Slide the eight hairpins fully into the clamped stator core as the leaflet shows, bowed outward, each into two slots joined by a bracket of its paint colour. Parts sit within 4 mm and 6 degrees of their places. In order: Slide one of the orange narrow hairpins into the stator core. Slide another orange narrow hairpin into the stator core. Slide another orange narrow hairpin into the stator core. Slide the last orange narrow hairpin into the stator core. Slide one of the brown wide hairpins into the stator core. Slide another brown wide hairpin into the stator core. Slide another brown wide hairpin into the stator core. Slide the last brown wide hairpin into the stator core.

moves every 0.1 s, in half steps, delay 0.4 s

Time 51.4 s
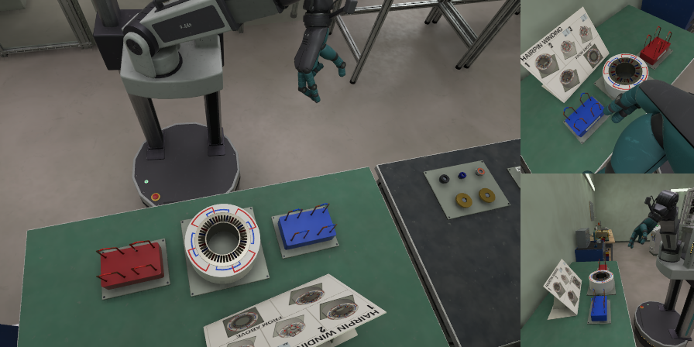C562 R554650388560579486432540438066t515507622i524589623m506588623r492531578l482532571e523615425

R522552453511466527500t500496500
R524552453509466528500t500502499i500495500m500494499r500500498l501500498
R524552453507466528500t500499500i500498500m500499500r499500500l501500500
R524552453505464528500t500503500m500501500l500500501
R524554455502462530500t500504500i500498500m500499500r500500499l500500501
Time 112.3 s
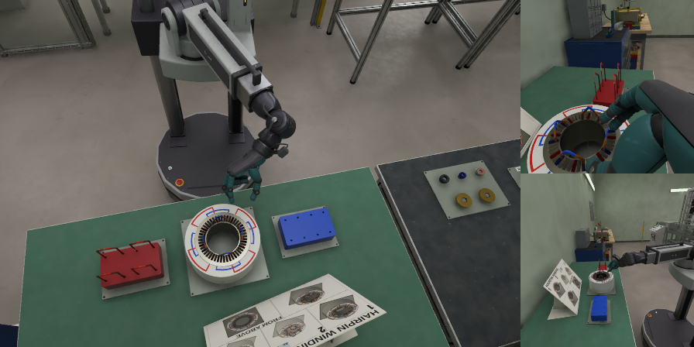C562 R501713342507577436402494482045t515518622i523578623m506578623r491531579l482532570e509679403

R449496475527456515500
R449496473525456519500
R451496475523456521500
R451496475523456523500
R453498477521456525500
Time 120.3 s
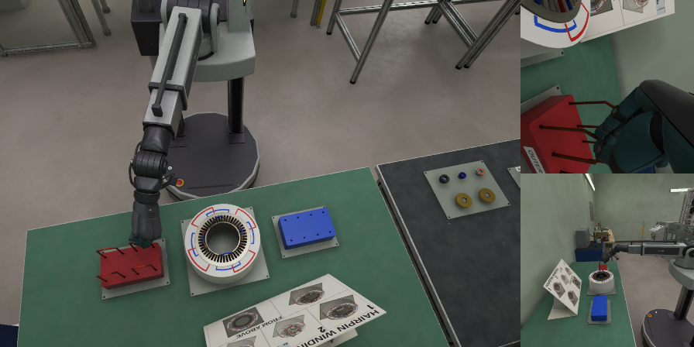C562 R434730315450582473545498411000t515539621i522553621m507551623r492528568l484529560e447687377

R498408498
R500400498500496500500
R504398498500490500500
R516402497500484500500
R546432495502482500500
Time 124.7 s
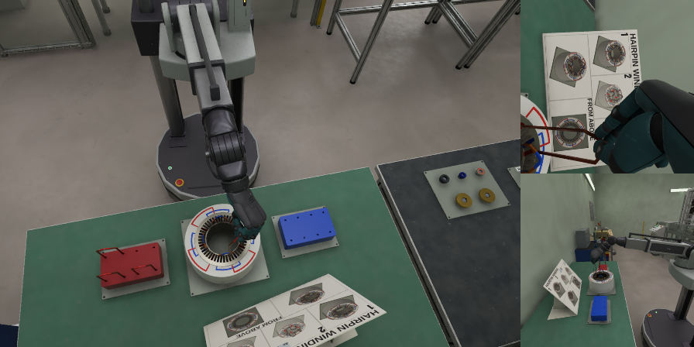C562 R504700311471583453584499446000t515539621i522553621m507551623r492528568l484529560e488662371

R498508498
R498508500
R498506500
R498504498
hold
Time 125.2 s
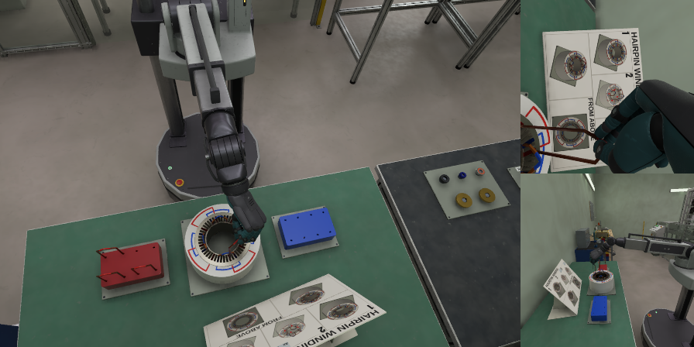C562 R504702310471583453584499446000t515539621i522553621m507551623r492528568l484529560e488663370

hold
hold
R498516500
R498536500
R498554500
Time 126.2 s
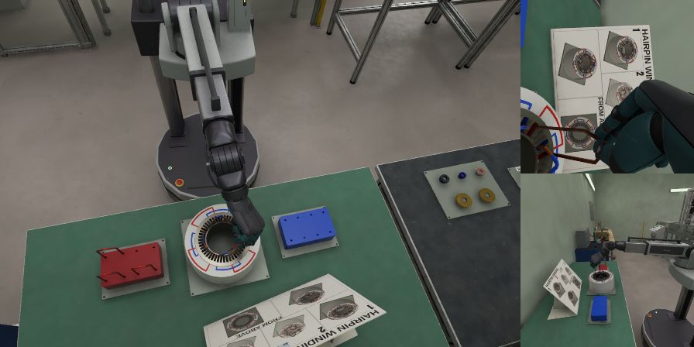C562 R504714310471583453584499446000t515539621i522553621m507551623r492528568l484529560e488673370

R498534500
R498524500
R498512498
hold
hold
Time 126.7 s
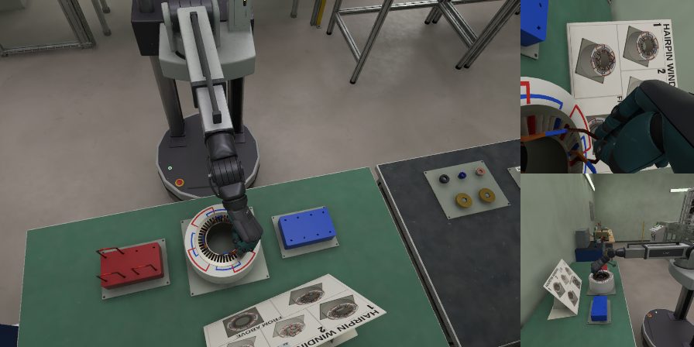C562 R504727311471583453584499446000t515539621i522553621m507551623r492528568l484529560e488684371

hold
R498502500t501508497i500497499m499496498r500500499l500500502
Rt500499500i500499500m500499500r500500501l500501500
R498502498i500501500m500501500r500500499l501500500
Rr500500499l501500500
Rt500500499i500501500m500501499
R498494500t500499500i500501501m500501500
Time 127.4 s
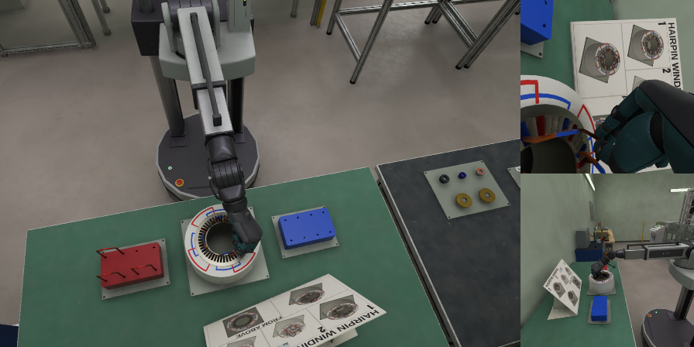C562 R504729311471583453584499446000t515539621i523553621m506551623r492528569l483529560e488686371

R498480500t500495500i500505501m500505500r499500500l500500501
R496464498t500491501i500509502m500512500r500501503l500500503
R488446495500502498500t500489501i501512502m500514500l499502506
R474438495500506500500t500490500i501512501m500512500r500501503l499501505
R443448489500516500500t500494500i501507500r499501503l500501504
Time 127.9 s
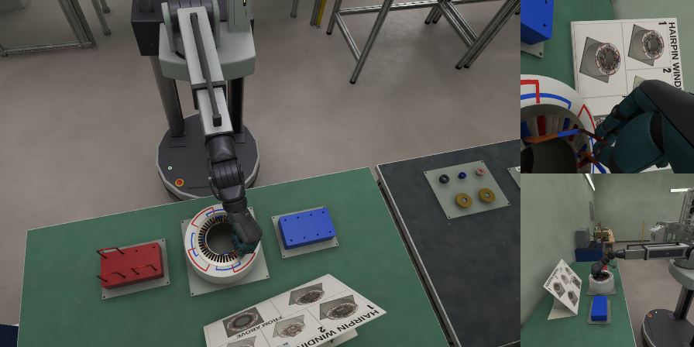C562 R504728311471583453584499446003t515537621i523555621m507554623r492528569l484529560e488684371

R409466481500524500500t500498500r499501503l500500504
R385484478498530500500r500501503l500501502
R375496475498534502500i500501500r500501502l500501502
R375500475498534502500r500501502l500501502
R381502478498532502500l500501502
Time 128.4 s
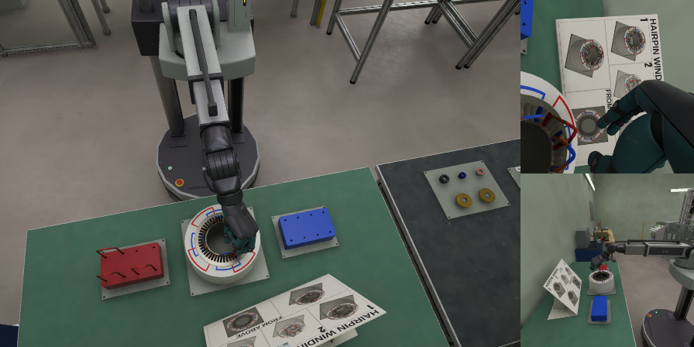C562 R495715309467583456580499440032t515524622i524570623m507570623r492529574l482530566e481674370

R393504480498528504500l500501502
R405510481500526504500
R421516484500522502500
R435520488498516502500
R450524491498510502500
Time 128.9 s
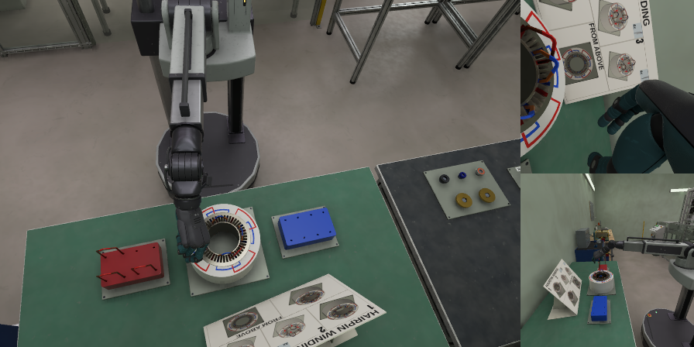C562 R463714304456583466559498419032t515524622i524571623m507571623r492531578l482532569e463674366

R466524492500506500500
R484516495
hold
R498502500
hold
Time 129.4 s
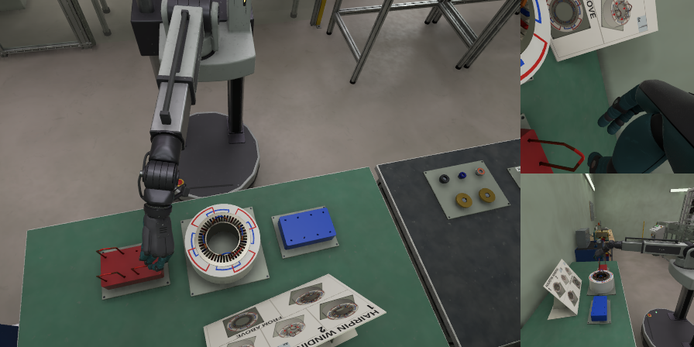C562 R444719301450582472546498411032t515524622i524571623m507571623r492531578l482532570e454678362

hold
hold
R500500500
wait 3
R494516496t500504500i500495500m500496500
R488530491500500502500t500505500i500494500m500495500
R485536489t500505500i500493500m500495500
R483534489t500505500i500493499m500495500
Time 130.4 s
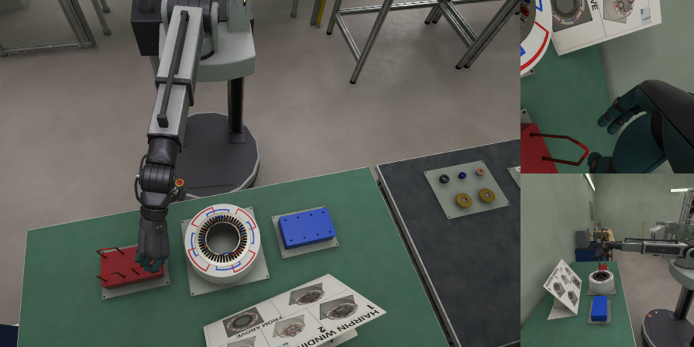C562 R443720301450582473545498411032t515524622i524571623m507571623r492531578l482532570e454679362

R484528491t500504500i500494499m500495500
R488520493t500504500i500496499m500495500
Rt500505500m500495500
R496504498t500505500m500495500
Rt500505500m500494500
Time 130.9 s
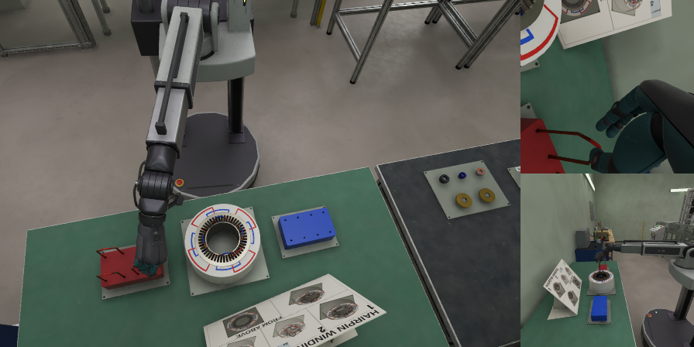C562 R440728299449582473545499411017t515530622i524562623m507564623r492531578l482532570e451686360

Rt500505500m500494500
R500500500t500505500i500501501m500495500
Rt500505500i500505501
Rt500504498i499503500m499497498
Rt501511495i499498499m499493496r500499497l501500498
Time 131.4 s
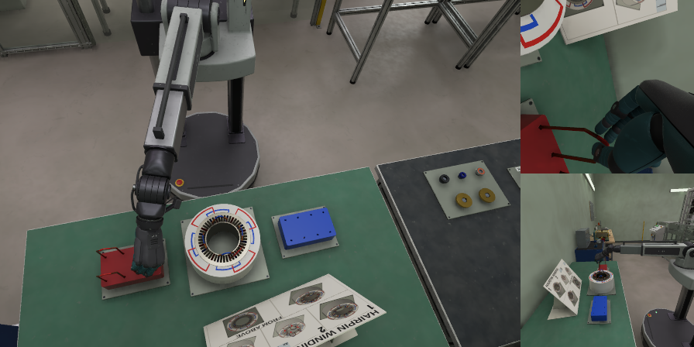C562 R439730298449582473545499411005t515537622i524559622m507555623r492531578l482532570e450687360

Rt502516491i499493498m499490494r500499496l502499496
Rr500499496
Rt501514493i499496499m498489494r500499496l502499496
Rt501514494r500499496l501499496
Rr500499496l501499496
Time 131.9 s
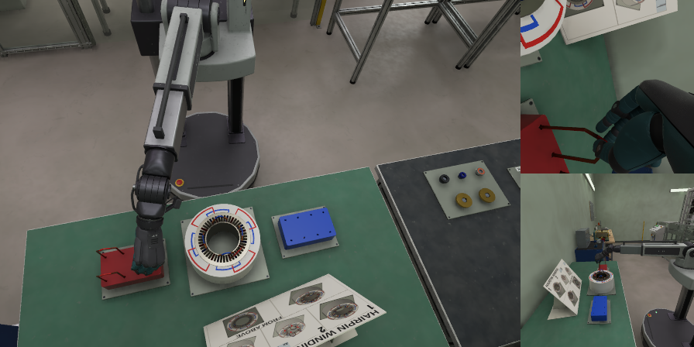C562 R439730298449582473545499411001t516541622i523560622m507553623r492530577l482532569e450687360

Ri500498500r500499496l501499496
Rr500499496
Rt501514494r500499496l500500498
Rt501511496m500491496
Rt500504499i500499500m500497499r500501500l500500501
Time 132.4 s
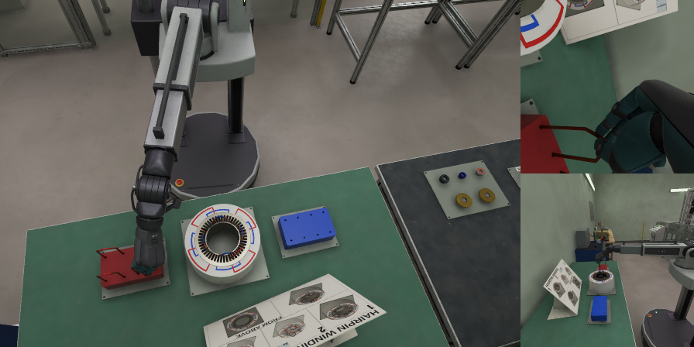C562 R439730298449582473545499411000t516542621i522556621m505553623r492529571l484530562e450687360

Rt500500499i500501500m500501500r500501502
Rt500500499
Rt500500499i500502500m500501499r500500501
Rt500499500i500502500
Rt500497500i500504500m499503500
Rt500494500i500506500m500506500r500501502l500500503
Rt500494501i501505501m500507500r500501503l499501505
Rm501505500
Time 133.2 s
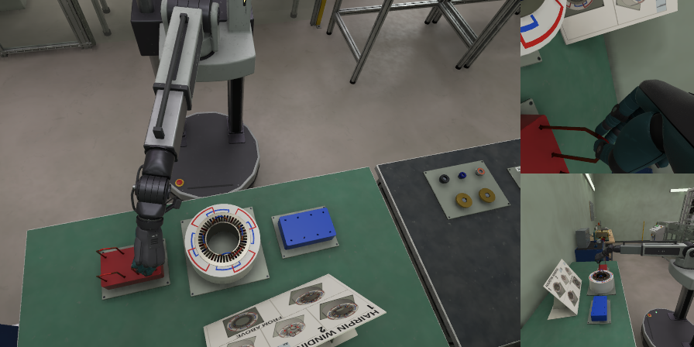C562 R439730298449582473545499411002t515540621i522558622m506555623r492529570l484530560e450687360

Rr499501503l499502505
Rt500499500r499501503l500502505
Rt500499500i500499500r499501503l500502505
Rr500501502l500501502
Rl500501502
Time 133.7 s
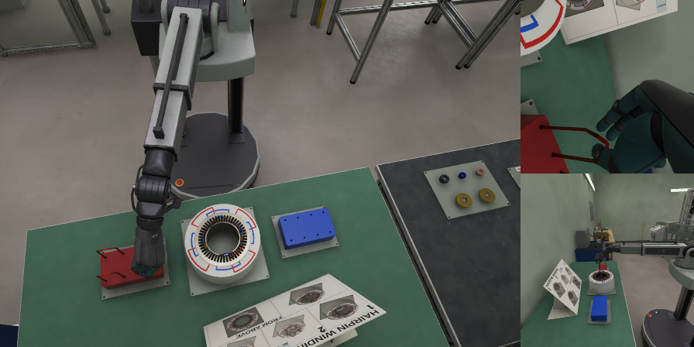C562 R439730298449582473545499411015t515533622i523564623m506563623r492530573l482530565e450687360

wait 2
Rt500503500i500497500m500496500
Rt500505500i500496499m500495500
Ri500496499m500495500
Rt500504500m500495500
Rt500504500i501500500m500495500
Rt500504500i500501500m500495500
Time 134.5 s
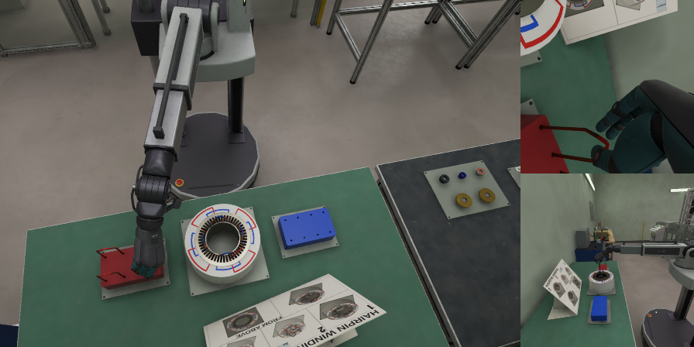C562 R439730298449582473545499411013t515534622i523562623m506561623r491531578l482533570e450687360

Rt500504500m500496500
Rt500499500m500499500
Ri500502501m500500499
Rt501507497m500495497
Rt501515494i499498499m499492496r500499496l501499497
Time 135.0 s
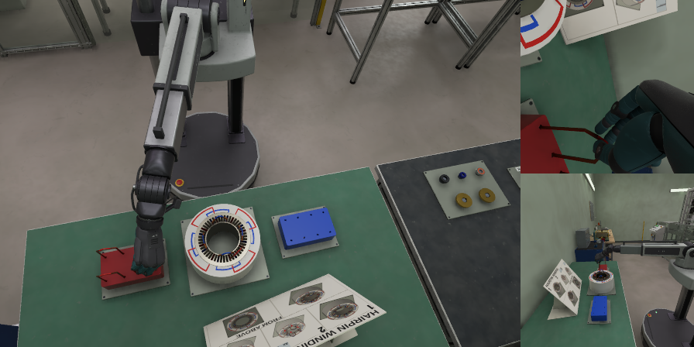C562 R439730298449582473545499411002t515539622i524559622m506554623r491531578l482533570e450687360

Rt502519492i499494498m499489495
Rt502516493r500499496l502499496
Rm499488494r500499496l502500496
Rm499487494r500499496l502500496
Rr500499496l501499496
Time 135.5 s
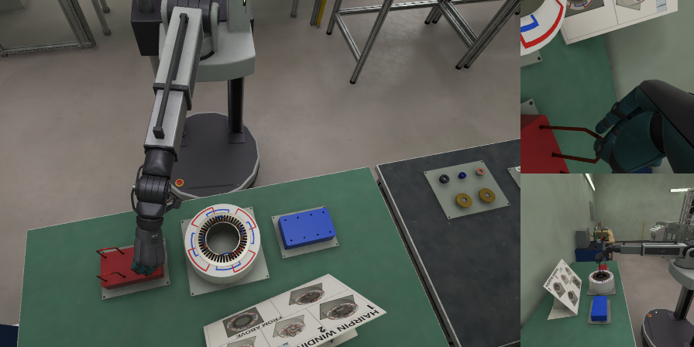C562 R439730298449582473545499411000t515542621i523558621m506554623r492531575l482532567e450687360

Rr500499496l500499496
Rt500508497i500499500m497493497r500500499l500500499
Rt499500500i500501500m499500500r500501502l500501502
Rm499501500
Rt500500499i500501500
Rt500500499i500502500m499501499l500500501
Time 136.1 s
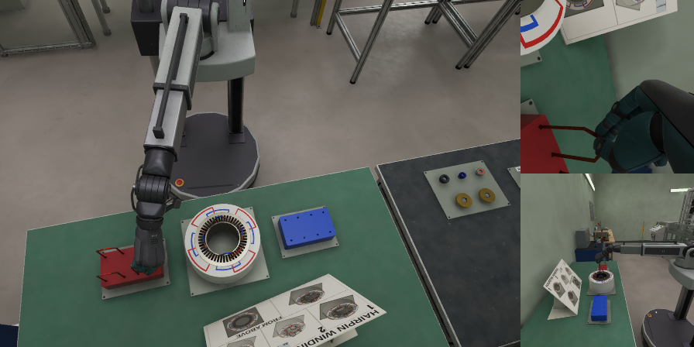C562 R439730298449582473545499411000t516541622i523557621m508554624r492529570l483531560e450687360

Rt500499499m499501499
Rt500495500i500505500m500505499l500500501
Rt500493500i500507501m500507499r500500502l500500504
Rt499494501i501507502m499506500r500501503l500500505
Rr499501503
Rr499501503l500500503
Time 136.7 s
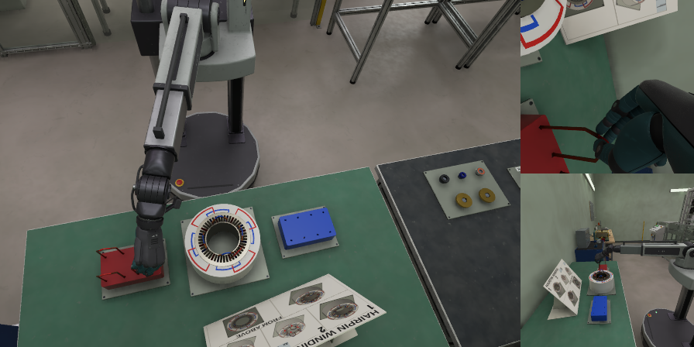C562 R439730298449582473545499411005t516539621i523560621m507557623r492530572l483531563e450687360

Rt500499500
Ri500499500r500500501l500501502
Ri500498500l500501502
Ri500497500
Ri500497500l500501502
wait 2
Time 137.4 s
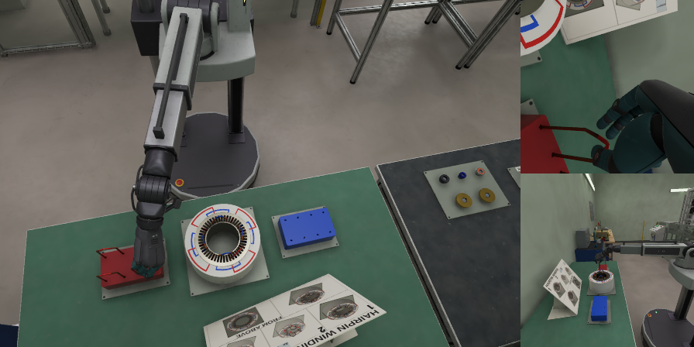C562 R439730298449582473545499411018t515532622i524567623m506563623r491531578l483531569e450687360

Rt500503500i500496499m500496500
Rt500504500i500494499m500495500
Rt500504500i500496499m500495500
Rt500504500i500499500m500495500
Rt500503500i500498499m500495500
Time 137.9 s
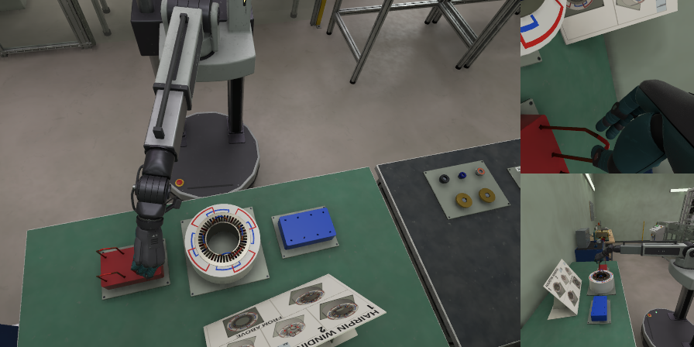C562 R439730298449582473545499411015t515533622i524562623m506562623r491531579l482532570e450687360

Rt500504500i500495499m500495500
Rt500504500i500497499m500496500
Rt500499500i500503501m500499500
Rt500503499i499500500m500498499
Rt501510496i499495499m499494497r500499497l500500498
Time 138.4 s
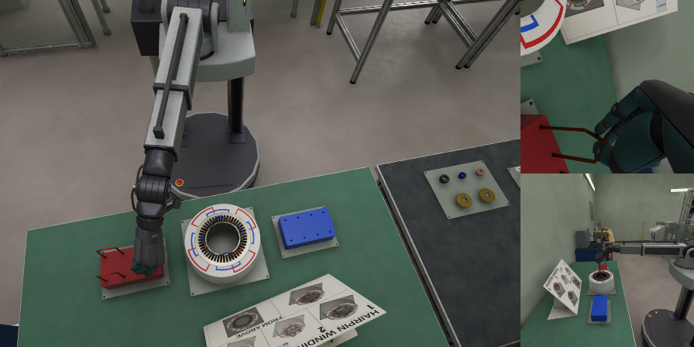C562 R439730298449582473545499411002t515538622i524556621m506554623r491531579l482532570e450687360

Rt502517493i498491497m499491495r500499496l501499496
Rt502517492i499492497m499490495r500499496
Rr500499496l502499496
Rr500499496l501500496
Ri498493498m499490495r500499496l501500496
Rr500499496l501500496
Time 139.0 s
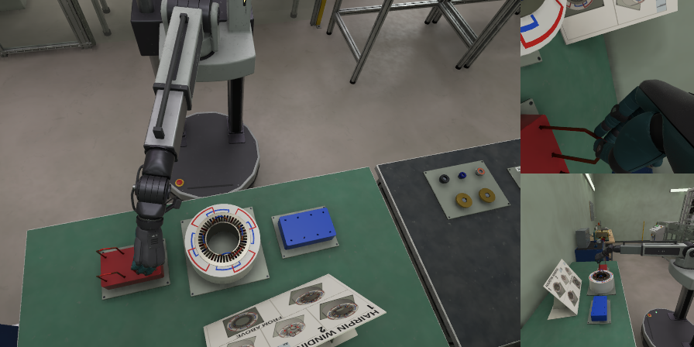C562 R439730298449582473545499411000t516541621i523554621m506552623r491531575l483531566e450687360

Rt501516493r500499496l501500496
Rl501499501
Rl501499502
hold
Rl501500502
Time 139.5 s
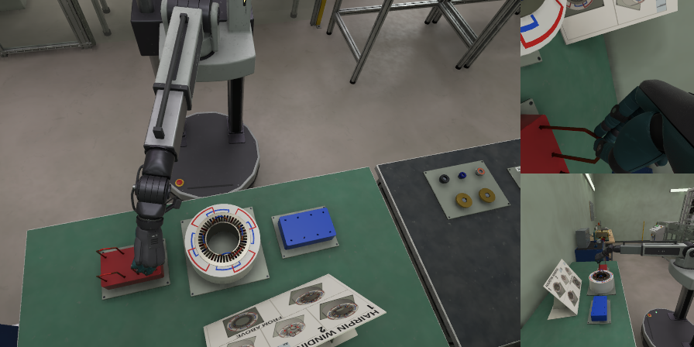C562 R439730298449582473545499411000t516541621i523554621m507552623r492529569l484531559e450687360

Rl501500503
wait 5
R500478500
R498454498
R498434498
R498418498500502500500
R500408498500510500500
R500406496500518500500
R502416496500526500500
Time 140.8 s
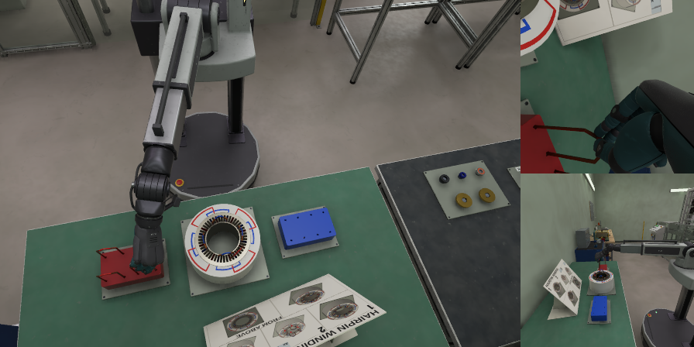C562 R439723298449582473545499411000t516540621i523554621m507552623r492529571l484530561e450680360

R504426496500534502500
R516436497500538502500
R532444500500538502500
R550462505500538500500
R562484505502536500500
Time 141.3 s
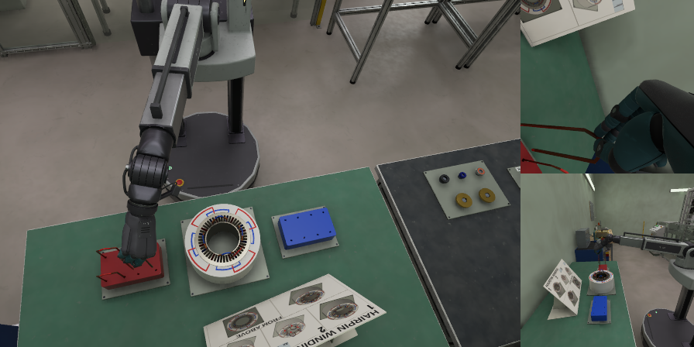C562 R439700298446582481531499405000t516540621i523554621m507552623r492529571l484530561e456660357

R568494506502536502500
R568498508500538502500
R570500508500538500500
R568502508500536500500
R566502508502536500500
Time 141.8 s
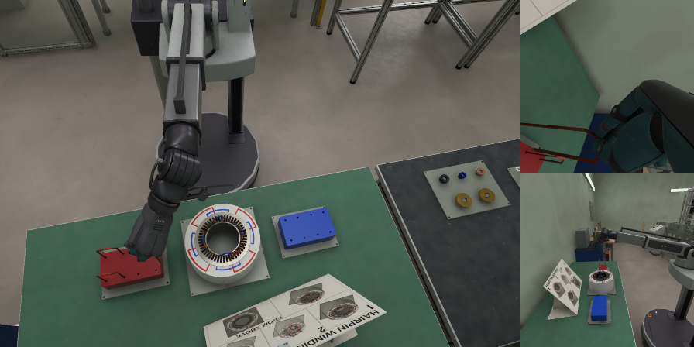C562 R450690300443582501497499400000t516540621i523554621m507552623r492529571l484530561e477653351

R566504508502536500500
R558516505502534500500
R548530505502530500500
R530536502502520500500
R514534501500510500500
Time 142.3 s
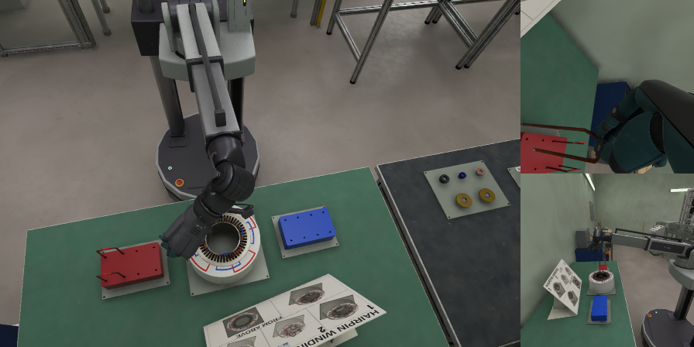C562 R469689303447582520463499407000t516540621i523554621m507552623r492529571l484530561e499653343

R504522500
hold
hold
hold
hold
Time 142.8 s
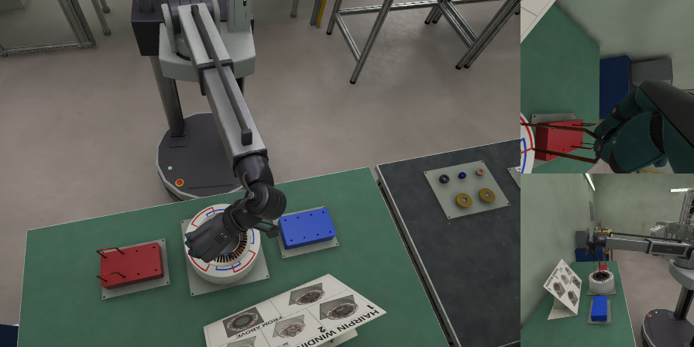C562 R478697305451582530446499416000t516540621i523554621m507552623r492529571l484530561e508659338

hold
R496500500
hold
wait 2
R506506506502500500500
R513514513502502498500
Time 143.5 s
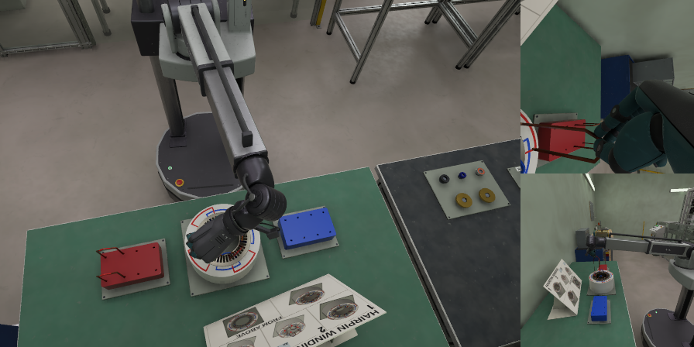C562 R478697305451582530446499416000t516540621i523554621m507552623r492529571l484530561e508659338

R515514515502502498500
R511512513
hold
R500502502
hold
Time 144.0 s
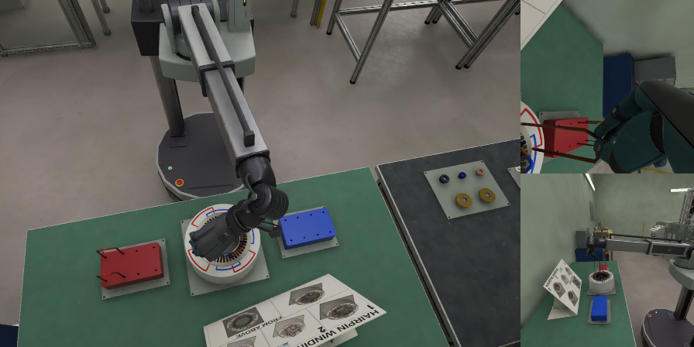C562 R481700307452582532445500416000t516540621i523554621m507552623r492529571l484530561e510661339

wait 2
R496502500
R496504500
R494506500
R492508500
R492510500
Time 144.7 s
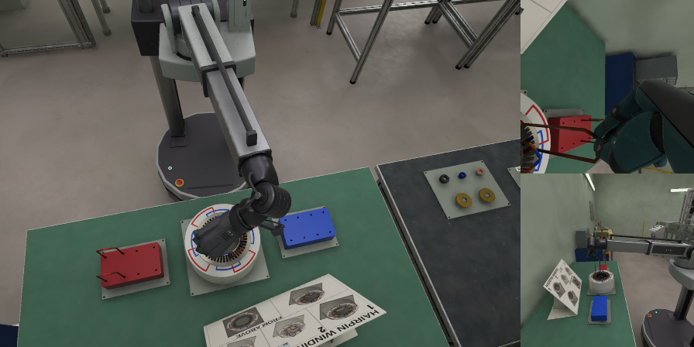C562 R482701308452582532445501416000t516540621i523554621m507552623r492529571l484530561e510662340

R496508500
R498508498
R498506498
R498504500
hold
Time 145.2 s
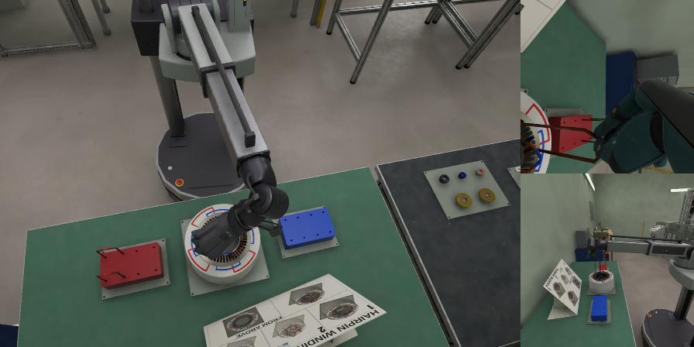C562 R480703308452582532445501416000t516540621i523554621m507552623r492529571l484530561e509664340

hold
R498516498
R498536498
R498554500
R498564500
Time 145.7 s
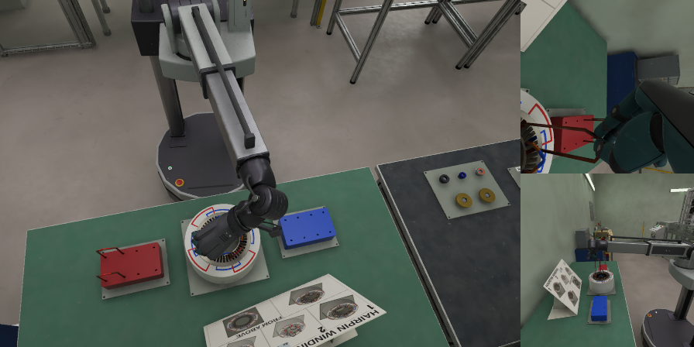C562 R480704308452582532445501416000t516540621i523554621m507552623r492529571l484530561e509665340

R498564500
R498562500
R500552500
R500544500
R498534500
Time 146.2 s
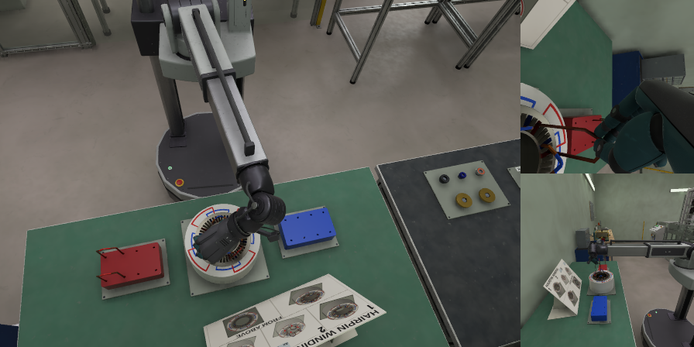C562 R480716308452582532445501416000t516540621i523554621m507552623r492529571l484530561e509677340

R498524500
R498512500
hold
hold
hold
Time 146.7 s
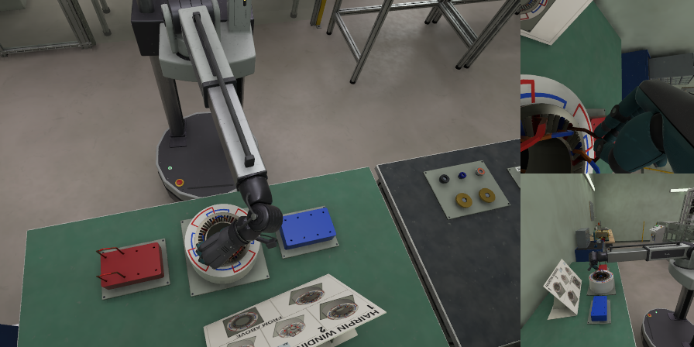C562 R481728308452582532445501416000t516540621i523554621m507552623r492529571l484530561e510686340

R498502500t500508497i499497499m499495498r500500499l500500501
Rt499500500i500499500m500499500r500499500l500500501
Rt500499500i500501500m500501500r500500499l501500500
Rr500500499l501500500
Rt500500499i500501500m500501499
R496496500t500499499i500501500m500501499
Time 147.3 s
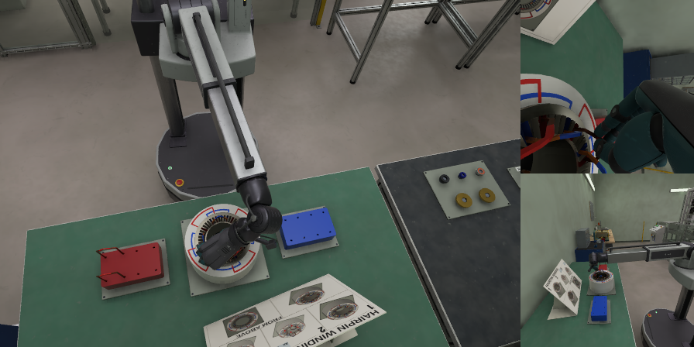C562 R481730308452582532445501416000t515540622i523554621m507553623r492529571l484530561e510687341

R498480500t500495499i500505501m500505499r500501500l500500501
R496464500t500491500i500508501m500510500r500501502l499500503
R488448499498508496500t500489501i500511501m499512500r500501503l499502506
R478438501494518492500t500489501i500511501m499512501r500501503l499501505
R466448500489532485500t500494501i500507500m499507500r499501503
